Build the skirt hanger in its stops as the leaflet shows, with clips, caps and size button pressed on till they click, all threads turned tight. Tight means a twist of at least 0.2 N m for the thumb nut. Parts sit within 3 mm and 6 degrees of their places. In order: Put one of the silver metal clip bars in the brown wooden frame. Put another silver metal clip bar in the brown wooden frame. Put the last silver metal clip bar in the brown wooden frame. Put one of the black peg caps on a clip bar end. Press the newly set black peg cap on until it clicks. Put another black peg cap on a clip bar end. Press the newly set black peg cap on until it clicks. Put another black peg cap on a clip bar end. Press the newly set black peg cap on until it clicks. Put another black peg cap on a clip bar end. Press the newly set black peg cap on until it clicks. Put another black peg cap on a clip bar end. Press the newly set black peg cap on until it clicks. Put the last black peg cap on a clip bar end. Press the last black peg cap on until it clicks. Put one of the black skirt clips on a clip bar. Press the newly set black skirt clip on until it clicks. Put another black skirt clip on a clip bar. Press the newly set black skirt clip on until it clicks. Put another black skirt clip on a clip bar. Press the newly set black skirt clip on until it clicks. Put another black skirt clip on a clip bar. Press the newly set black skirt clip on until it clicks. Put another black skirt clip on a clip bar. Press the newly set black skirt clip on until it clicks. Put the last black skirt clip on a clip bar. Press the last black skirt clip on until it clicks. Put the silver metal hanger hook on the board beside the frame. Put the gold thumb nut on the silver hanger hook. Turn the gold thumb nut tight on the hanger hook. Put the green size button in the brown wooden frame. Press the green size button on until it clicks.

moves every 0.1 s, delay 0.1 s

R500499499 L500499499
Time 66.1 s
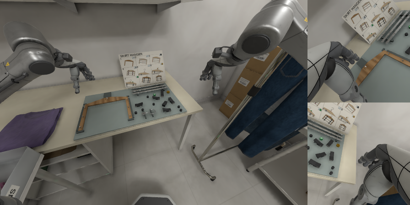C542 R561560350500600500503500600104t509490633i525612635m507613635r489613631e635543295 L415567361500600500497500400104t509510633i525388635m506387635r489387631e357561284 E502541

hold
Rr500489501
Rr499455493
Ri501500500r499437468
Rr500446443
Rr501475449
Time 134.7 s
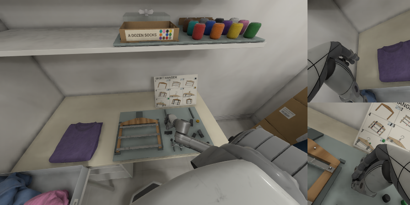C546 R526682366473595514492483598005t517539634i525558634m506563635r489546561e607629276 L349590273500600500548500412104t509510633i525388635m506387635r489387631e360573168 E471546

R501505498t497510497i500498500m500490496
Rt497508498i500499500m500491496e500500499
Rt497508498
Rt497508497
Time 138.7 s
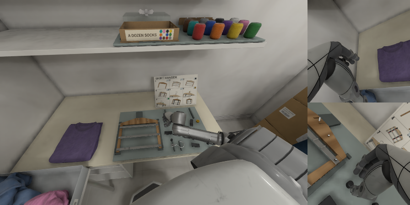C546 R526679366500600500465500594026t515530634i525571635m507572635r489543571e611619297 L349590273500600500548500412104t509510633i525388635m506387635r489387631e359573168 E471546

R501499499i501500500
R501501499t500501500i501498500m500499500
R501508499t501505500i501495500m500496500
R501516499i500495500e496505498
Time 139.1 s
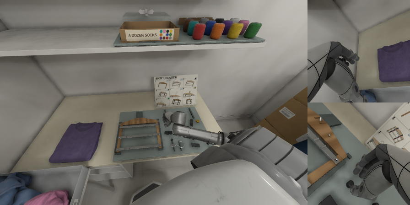C546 R526679366500600500465500594025t515530634i526571635m507571635r489543571e611619297 L349591273500600500548500412104t509510633i525388635m506387635r489387631e360573168 E471546

R500517499t501504500i500495500m500496500e496505498
R500513499t501504500i500495500m500496500
R500506499i500495500m500496500
R501502499t501504500i500494500m500496500
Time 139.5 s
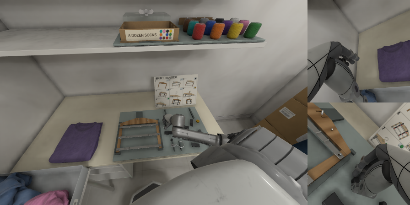C546 R526686366500600500465500594013t516536634i526564636m507566635r489543571e610621296 L349590273500600500548500412104t509510633i525388635m506387635r489387631e360573168 E471546

Rt500501500i499499500m499500500
Rt500506498i499498499m500498499r500500499
Rt501512496i499496498m500496498r500500497
Rt501510497i499495498
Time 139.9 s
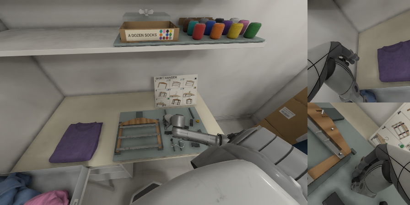C546 R526686366500600500465500594011t516537634i526563636m507565635r489543571e610621296 L349590273500600500548500412104t509510633i525388635m506387635r489387631e360573168 E471546

Rt501509497i499494498r500500497
Rt500509497r500500497
R501499499t500509497r500500497
Rt500509497r500501497
Rt500509498m499495498r500501497
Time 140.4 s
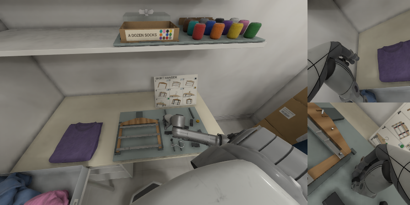C546 R526686366500600500465500594010t516537634i526562635m507565635r489543566e610621296 L349590273500600500548500412104t509510633i525388635m506387635r489387631e360573168 E471546

Rt500509498r500501497
Rt500509498r500501497
Rt500509497
R501496499t500509497r500501498
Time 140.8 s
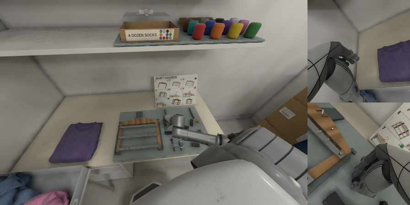C546 R526686366500600500465500594010t516537634i526562635m506564635r489545562e610621295 L349590273500600500548500412104t509510633i525388635m506387635r489387631e360573168 E471546

R501491499t500509497r500501499
R499485500t500509497r500501499
R495479500t500509498m500496499
R486479501t500509498
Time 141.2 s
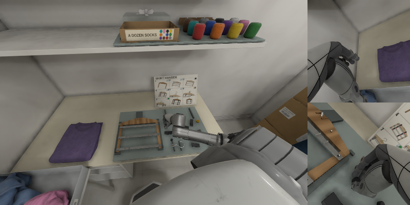C546 R526682366500600500465500594010t516537634i526562635m506564635r489546560e610620296 L349590273500600500548500412104t509510633i525388635m506387635r489387631e360573168 E471546

R473484502t500509497
R466491503t500509497
R467496503t500509497
R475501502t499509497
